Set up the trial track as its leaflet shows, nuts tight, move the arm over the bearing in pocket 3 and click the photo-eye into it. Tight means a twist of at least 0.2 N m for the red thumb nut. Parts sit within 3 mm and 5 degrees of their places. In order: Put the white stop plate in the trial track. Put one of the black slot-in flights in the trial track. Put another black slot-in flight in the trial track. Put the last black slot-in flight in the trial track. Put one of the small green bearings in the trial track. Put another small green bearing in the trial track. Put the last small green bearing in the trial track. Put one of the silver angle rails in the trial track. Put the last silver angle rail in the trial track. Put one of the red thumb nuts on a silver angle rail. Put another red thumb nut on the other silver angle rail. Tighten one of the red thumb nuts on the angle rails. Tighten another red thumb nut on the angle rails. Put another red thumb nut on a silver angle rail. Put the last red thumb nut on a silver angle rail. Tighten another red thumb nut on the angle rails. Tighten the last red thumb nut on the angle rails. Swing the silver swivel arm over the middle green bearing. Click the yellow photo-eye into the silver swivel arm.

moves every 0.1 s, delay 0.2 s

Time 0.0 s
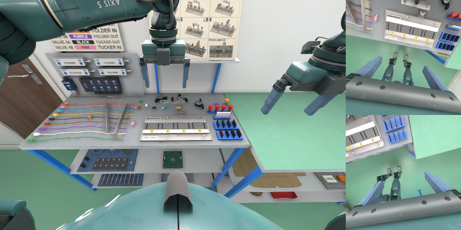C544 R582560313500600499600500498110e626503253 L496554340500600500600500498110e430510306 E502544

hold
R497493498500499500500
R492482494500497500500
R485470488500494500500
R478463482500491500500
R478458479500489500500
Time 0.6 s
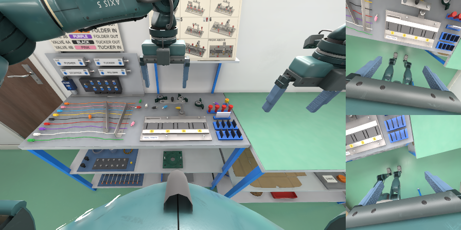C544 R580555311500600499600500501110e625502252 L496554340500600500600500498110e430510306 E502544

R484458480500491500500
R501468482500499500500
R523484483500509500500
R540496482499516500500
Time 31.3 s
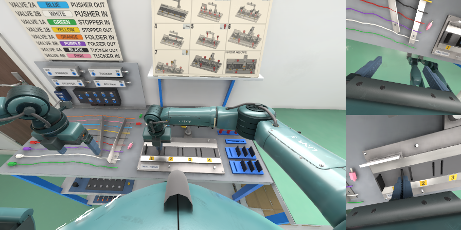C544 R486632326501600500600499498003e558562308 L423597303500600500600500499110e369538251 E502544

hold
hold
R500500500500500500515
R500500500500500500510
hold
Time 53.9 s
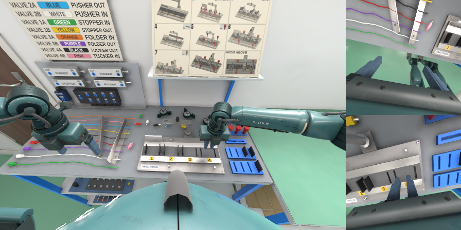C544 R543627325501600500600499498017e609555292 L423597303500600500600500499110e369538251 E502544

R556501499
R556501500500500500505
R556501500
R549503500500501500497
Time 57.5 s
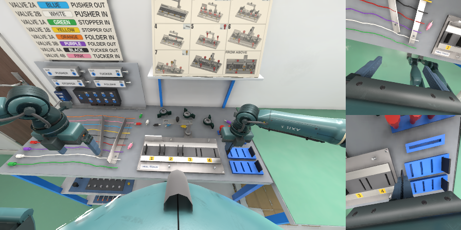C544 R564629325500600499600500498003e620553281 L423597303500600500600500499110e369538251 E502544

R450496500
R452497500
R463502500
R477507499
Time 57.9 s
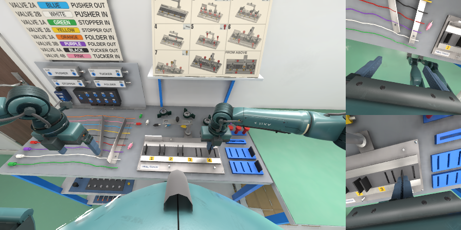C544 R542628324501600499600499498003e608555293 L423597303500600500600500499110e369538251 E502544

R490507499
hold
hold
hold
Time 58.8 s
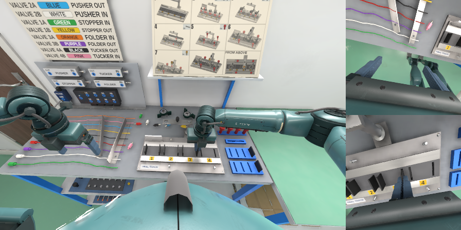C544 R531631324500600499600500498003e599559298 L423597303500600500600500499110e369538251 E502544

hold
hold
R500501500500500500515
R500501500500500500510
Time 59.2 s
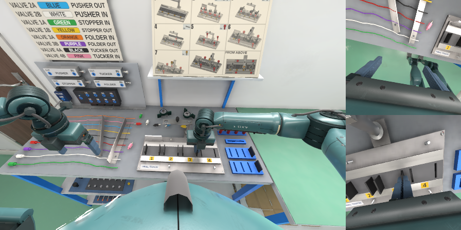C544 R531634324500600500600500498003e598560298 L423597303500600500600500499110e369538251 E502544

hold
hold
R500493500
R500482500
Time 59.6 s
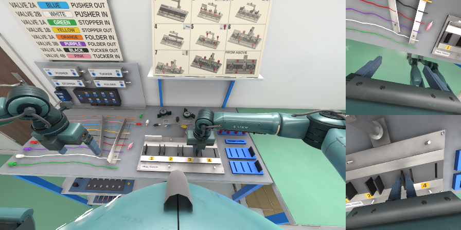C544 R531634324500600500600500498013e598560298 L423597303500600500600500499110e369538251 E502544

R510478498
R527485493
R542493489499500500505
R548498487
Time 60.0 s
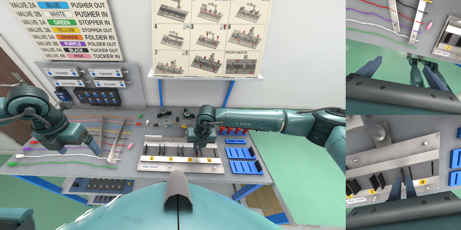C544 R532629324500600500600500498013e601557298 L423597303500600500600500499110e370538251 E502544

R550500487
R551502487
R550502487
R551502486
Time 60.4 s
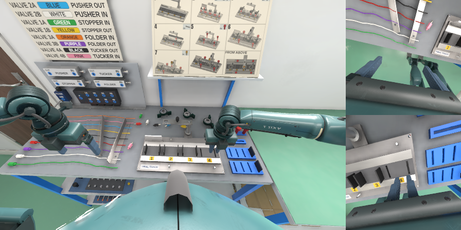C544 R551627319500600499600500498018e616554286 L423597303500600500600500499110e369538251 E502544

R550501486
R551501487
R551501487
R550501487
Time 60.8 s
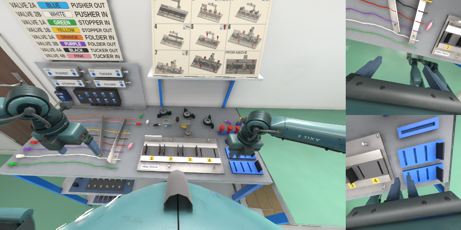C544 R572627314500600499600500498018e628551269 L423597303500600500600500499110e369538251 E502544

R542503489
R531506492
R518507495
R508504498
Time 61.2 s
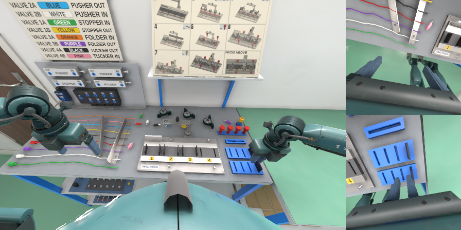C544 R592628309500600499600500498018e635547253 L423597303500600500600500499110e369538251 E502544

hold
hold
R499506500
R500512500
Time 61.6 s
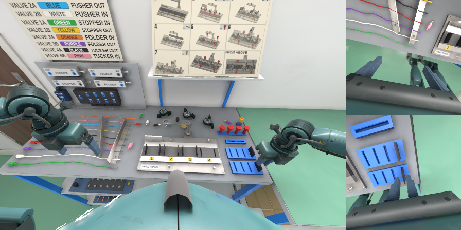C544 R597630307500600499600500498018e636546250 L423597303500600500600500499110e369538251 E502544

R500515500
R501513500
R500508500
R500503500
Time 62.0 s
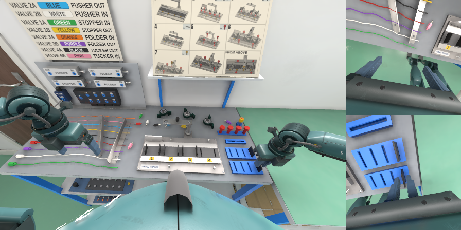C544 R597635307500600498600500498018e635548252 L423597303500600500600500499110e369538251 E502544

hold
R500500500501500500482
hold
R500500500500500500500
hold
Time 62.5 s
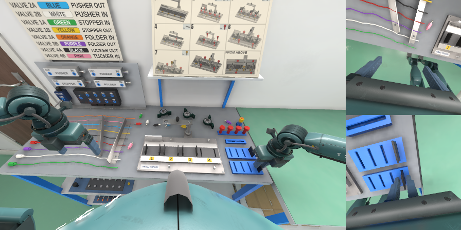C544 R597636307500600499600500498015e635548252 L423597303500600500600500499110e369538251 E502544

R499498500
R496490501
R489482503
R471484508e495500518
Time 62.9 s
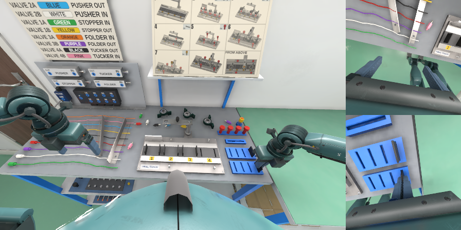C544 R597636307500600499600500498003e635548252 L423597303500600500600500499110e369538251 E502544

R457492512e489504534
R450496515
R449497515
R448496515
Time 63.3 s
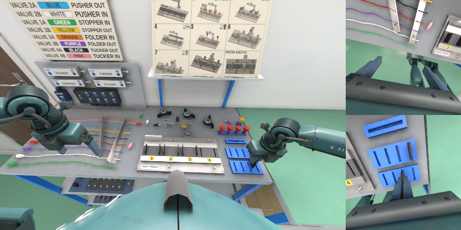C544 R586630310500600499600500498003e633548259 L423597303500600500600500499110e369538251 E502544

R448496514
R447496515
R448497515
R448497515
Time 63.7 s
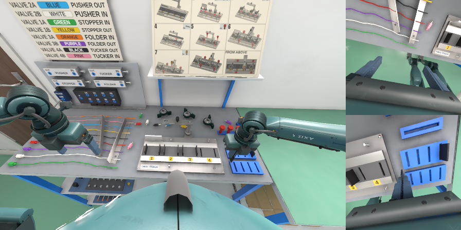C544 R564629316501600499600499498003e624552276 L423597303500600500600500499110e369538251 E502544

R451497514e463505534
R462502511e470503525
R475507507
R488506503
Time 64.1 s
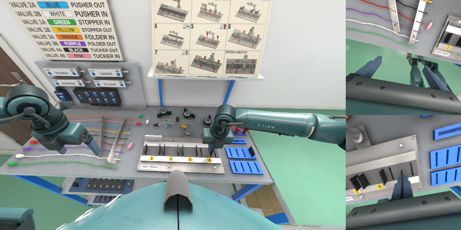C544 R543627322501600499600499498003e609556292 L423597303500600500600500499110e369538251 E502544

hold
hold
hold
R500505500
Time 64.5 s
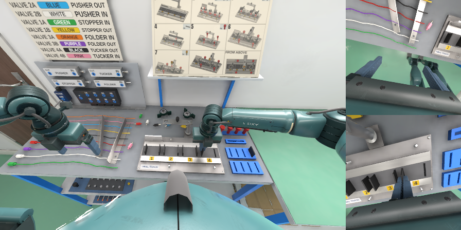C544 R536629324501600499600499498003e604557296 L423597303500600500600500499110e369538251 E502544

R500510500
R500512500
R500510500
R500507500
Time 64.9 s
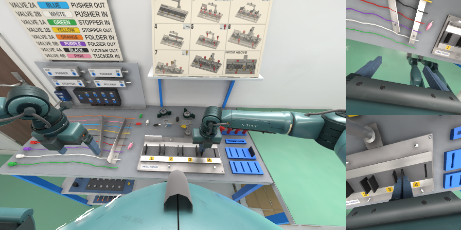C544 R536632324500600499600500498003e603558296 L423597303500600500600500499110e369538251 E502544

hold
hold
R500501500500500500514
R500501500500500500510
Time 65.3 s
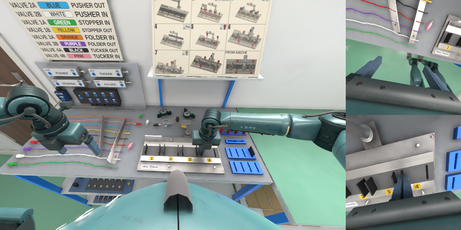C544 R536634324501600500600499498003e603559296 L423597303500600500600500499110e369538251 E502544

hold
hold
R500493500
R500481500
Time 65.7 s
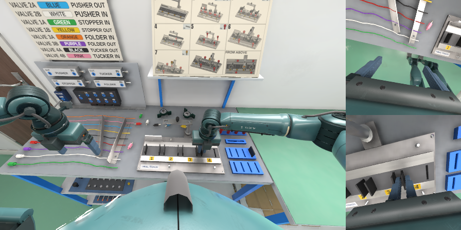C544 R536634324501600500600499498013e603559295 L423597303500600500600500499110e369538251 E502544

R511477501
R531485500
R547494500500501500505
R553499500
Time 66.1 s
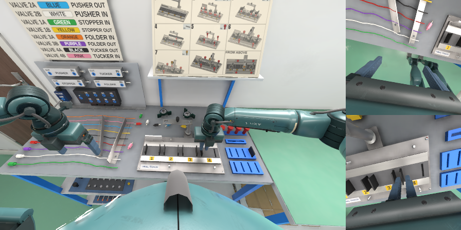C544 R540628324501600500600499498013e605556295 L423597303500600500600500499110e370538251 E502544

R555501501
R555502500
R555502500
R554501500
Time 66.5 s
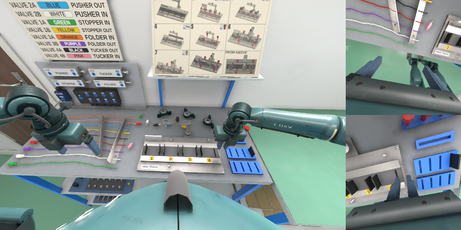C544 R562627324500600500600500498018e618553283 L423597303500600500600500499110e369538251 E502544

R554501501
R554502501
R548504500
R535507500
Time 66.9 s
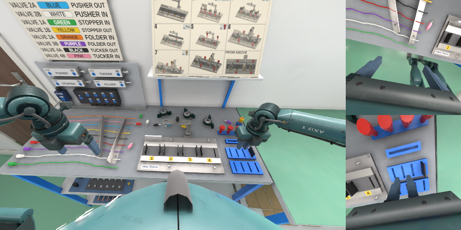C544 R584628325500600500600500498018e628550270 L423597303500600500600500499110e369538251 E502544

R519506500
R508504500
hold
hold
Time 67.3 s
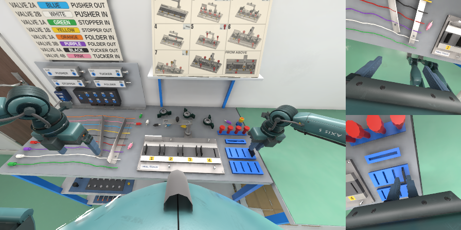C544 R597630325500600499600500498018e631549263 L423597303500600500600500499110e369538251 E502544

hold
R500506500
R500512500
R500515500
R500513500
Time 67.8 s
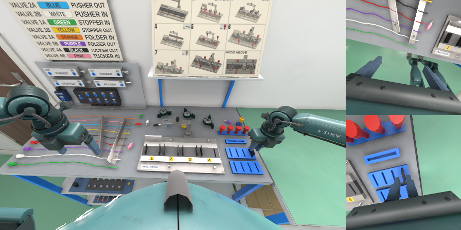C544 R597632325500600499600500498018e631550263 L423597303500600500600500499110e369538251 E502544

R500508500
hold
hold
R500500500500500500482
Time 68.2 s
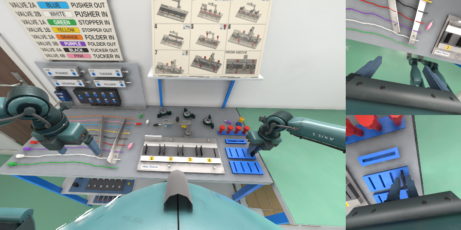C544 R597636325500600499600500498018e630551265 L423597303500600500600500499110e369538251 E502544

hold
hold
hold
R500498500e500495502
R498490500e501494500
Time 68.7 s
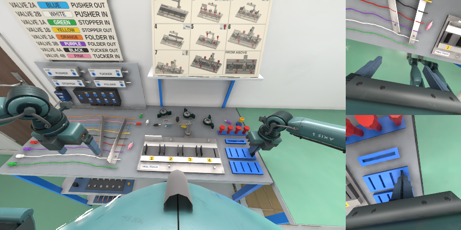C544 R597636325500600499600500498003e630551265 L423597303500600500600500499110e369538251 E502544

R492482500e501493500
R477484499e498498505
R462491499e493501515
R452495499
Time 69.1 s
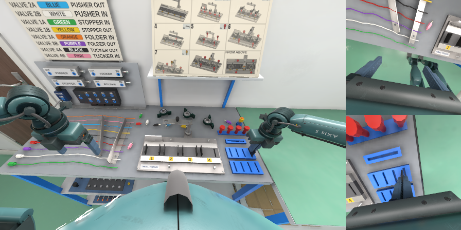C544 R595631325500600500600500497003e631549265 L423597303500600500600500499110e369538251 E502544

R451495499
R452495499
R452496499
R453496499
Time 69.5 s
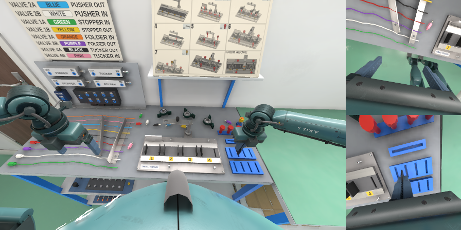C544 R576629324501600499600499498003e627550272 L423597303500600500600500499110e369538251 E502544

R454497499
R465502499
R479506499
R491506500
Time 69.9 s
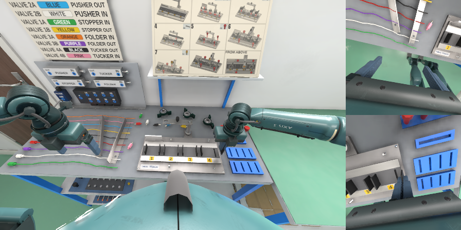C544 R557627324501600500600499498003e619553283 L423597303500600500600500499110e369538251 E502544

hold
hold
hold
R500505500
R500510500
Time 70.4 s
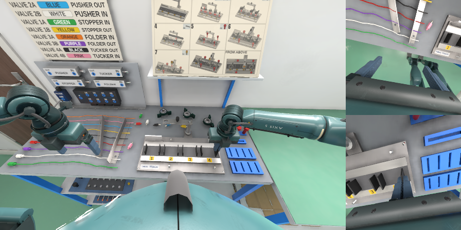C544 R553629324500600499600499498003e615555286 L423597303500600500600500499110e369538251 E502544

R500512500
R500510500
R500506500
R500502500
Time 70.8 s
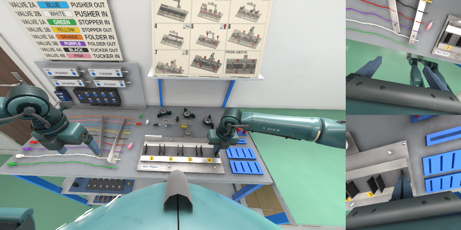C544 R553633324500600499600500498003e615556286 L423597303500600500600500499110e369538251 E502544

hold
hold
R500500500500500500515
R500500500500500500510
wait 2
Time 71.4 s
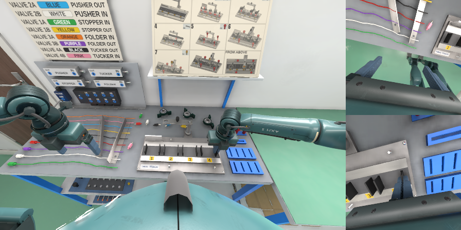C544 R553634324500600500600500498003e614557287 L423597303500600500600500499110e369538251 E502544

R500497500
R500491500
R500487500
R500487500
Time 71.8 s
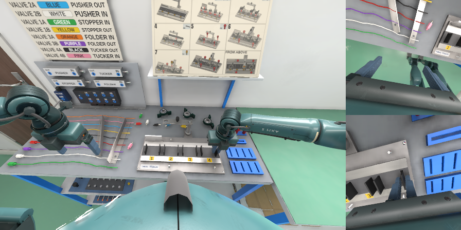C544 R553634323500600499600500498013e614557286 L423597303500600500600500499110e369538251 E502544

R500490500
R500495500
hold
hold
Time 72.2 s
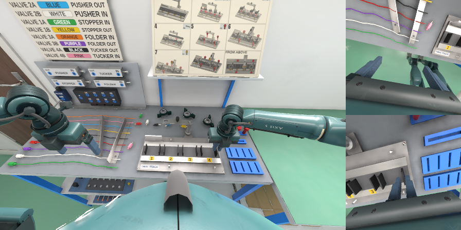C544 R553629324500600500600500498013e615555286 L423597303500600500600500499110e369538251 E502544

R500500500
hold
Re500500501 L500499500e500503500
Re501502501 Le500506500
R500499500e502505500 Le500510500
Re502507500 Le500511500
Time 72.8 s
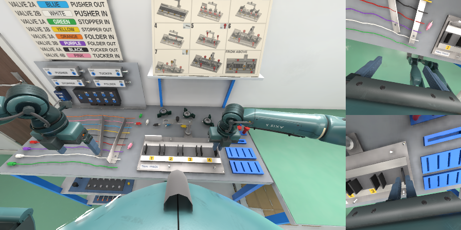C544 R553627324500600500600500498013e615553286 L423596303500600500600500499110e369538251 E502544

Re502509500 Le500513500
Re502510500 Le500514501
Re502511499 L500499501e500516502
Re502511499 L500499501e501517502
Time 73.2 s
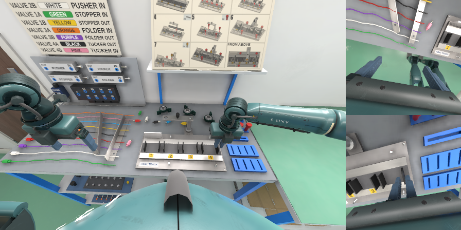C544 R553620324500600500600500498013e616550286 L423589303500600500600500499110e369536250 E502544

Re502512500 Le501518502
Re501513500 Le501518503
Re501514500 Le501517503
Re501513500 Le501517504
